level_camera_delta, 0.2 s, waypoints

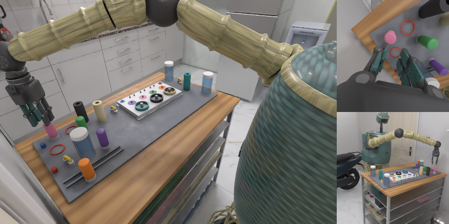R -473 408 519, 1 100 0, 100 -1 4, 34. Base. Camera 546, -1 60 80, 100 2 0

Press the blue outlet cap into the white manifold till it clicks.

R470528477500489501500 B500500500
